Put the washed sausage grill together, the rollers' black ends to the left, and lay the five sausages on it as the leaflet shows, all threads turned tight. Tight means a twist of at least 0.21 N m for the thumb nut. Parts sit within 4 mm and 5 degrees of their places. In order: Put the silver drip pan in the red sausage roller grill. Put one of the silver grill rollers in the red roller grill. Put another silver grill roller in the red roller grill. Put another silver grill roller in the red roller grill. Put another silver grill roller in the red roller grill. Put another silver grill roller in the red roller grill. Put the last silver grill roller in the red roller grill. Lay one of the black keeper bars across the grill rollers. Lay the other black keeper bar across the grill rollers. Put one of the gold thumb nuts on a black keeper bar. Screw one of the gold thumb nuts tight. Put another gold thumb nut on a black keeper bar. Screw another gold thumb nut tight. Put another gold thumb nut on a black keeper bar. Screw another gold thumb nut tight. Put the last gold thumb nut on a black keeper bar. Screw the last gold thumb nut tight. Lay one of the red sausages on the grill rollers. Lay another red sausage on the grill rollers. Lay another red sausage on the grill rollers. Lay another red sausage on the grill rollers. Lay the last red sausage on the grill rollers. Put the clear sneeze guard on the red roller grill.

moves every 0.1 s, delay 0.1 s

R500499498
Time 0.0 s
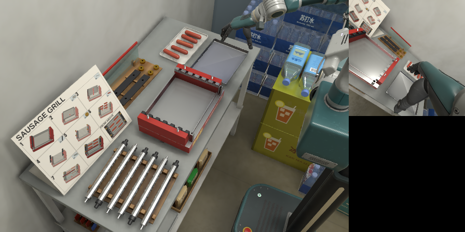C552 R562723519500600499409501542096t515488623i521606624m504606625r487607622l472604602e667668522

R500499499
R499498502501500502500
R498496506502500504500
R496493510504499506500e507505500
R494490514505499509500e508505499
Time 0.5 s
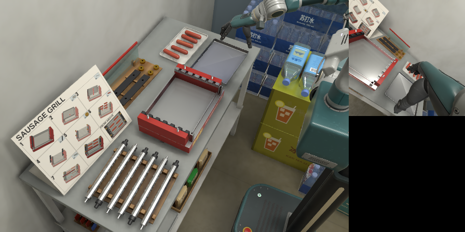C552 R561722522496600501409495541096t515488623i521606624m504606625r487607622l472604602e668669522

R492487518507498511500e511508500
R491485522508498513500e513512501
R491482526510497515500e514514501
R492479528512496517500e515516501
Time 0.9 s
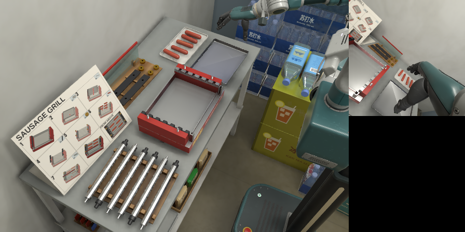C552 R557717530481598510410479538096t515488623i521606624m504606625r487607622l472604602e671671522

R493476528514495518500e516518501
R494476527516494518500e515520502
R495475525518492518500e515522502
R496475522519490518500e514523502
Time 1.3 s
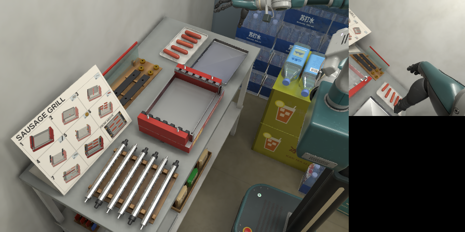C552 R553708542456586525416451524096t515488623i521606624m504606625r487607622l472604602e677677522

R497477517521489518500e511526503
R497480511523487516500
R497484504524485515500
R498490497525482513500
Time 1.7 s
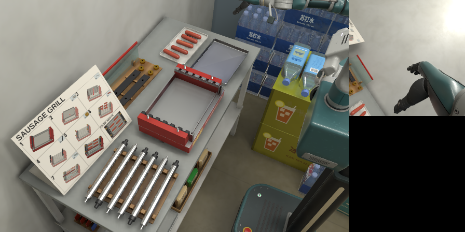C552 R551698549433563538430429492096t515488623i521606624m504606625r487607622l472604602e682687523

R497497488527480511500
R497504481528479509500e500526506
R496512473528477506500e495527508
R496522467528474503500e492525509
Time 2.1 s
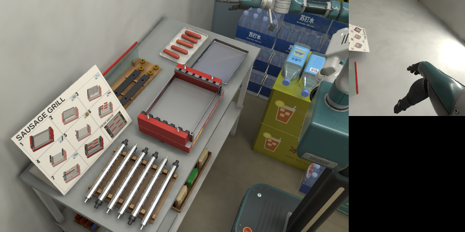C552 R549696544414537535449431448096t515488623i521606624m504606625r487607622l472604602e683697526

R498531463529472500500e490521509
R500539461530471498500e488519510
R503546461530471495500e485516510
R507552463529470492500e483512510
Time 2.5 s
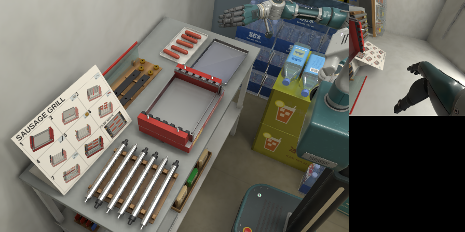C552 R548709529404526512478461411096t515488623i521606624m504606625r487607622l472604602e679706529

R512557468529469490500e482509509
R517559476529470487500
R521559484528471485500
R525557494528473482500e481504508
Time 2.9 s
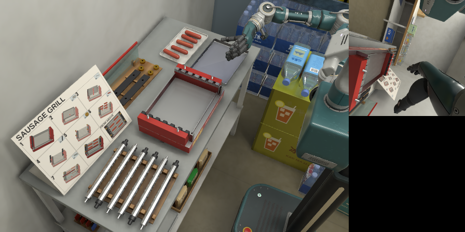C552 R553732516409540485516501401096t515488623i521606624m504606625r487607622l472604602e672711533

R529552503527474481500
R532545512526476479500
R534539519524479478500
R533530525523482478500
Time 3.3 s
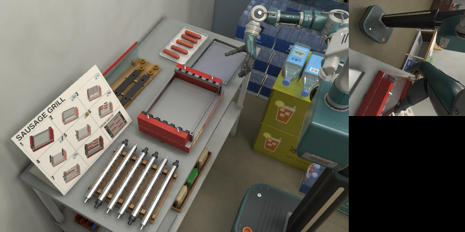C552 R566754519430568476553526419096t515488623i521606624m504606625r487607622l472604602e665712535

R533522528522484479500
R532514530521487480500
R530507530519490481500
R527502529517492482500
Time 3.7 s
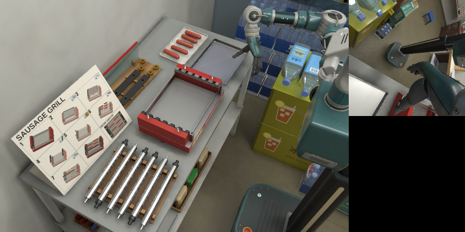C552 R580764531456589487576529442096t515488623i521606624m504606625r487607622l472604602e660714537

R523498526514493484500
R520496522512495487500
R516495517510497489500
R513495512508498492500
